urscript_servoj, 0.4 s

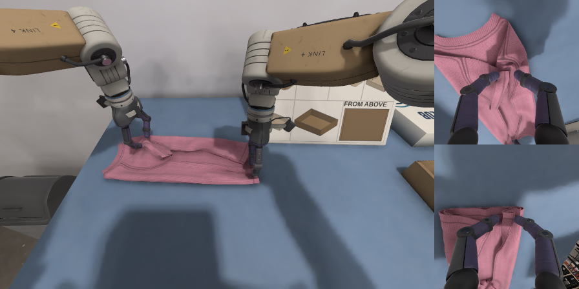R joints 118 -10 -137 61 -58 56 -18, 441 -97 833, -21 0 -98, -98 0 21, 26, tips 0 -21 146, 0 21 147. L joints 116 13 -125 64 -66 28 -55, 536 230 844, 10 -3 -99, 95 -30 10, 25, tips 0 21 146, 0 -20 147. Torso joints 373. Base. Head 0 45. Camera 119 1 1243, 70 0 -71, 0 -100 0
servoj([2.0586, -0.1789, -2.3855, 1.0655, -1.0132, 0.9715, -0.3061]) # right
rq_move(203) # right
set_thumb([0.000, -0.021, 0.146]) # right
set_index([0.000, 0.021, 0.147]) # right
servoj([2.0219, 0.2303, -2.1855, 1.1246, -1.1551, 0.4919, -0.9634]) # left
rq_move(204) # left
set_thumb([0.000, 0.021, 0.146]) # left
set_index([0.000, -0.020, 0.147]) # left
set_torso([0.373])
set_base([0.000, 0.000, 0.0000])
set_head([0.0024, 0.7856])

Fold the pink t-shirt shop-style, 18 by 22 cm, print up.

servoj([2.1571, -0.0987, -2.2803, 1.2050, -1.0782, 0.8812, -0.2228]) # right
rq_move(199) # right
set_thumb([0.000, -0.022, 0.146]) # right
set_index([0.000, 0.022, 0.147]) # right
servoj([2.0892, 0.2591, -2.1257, 1.1903, -1.2136, 0.4652, -0.8528]) # left
rq_move(203) # left
set_index([0.000, -0.021, 0.146]) # left
set_base([0.000, 0.000, 0.0001])
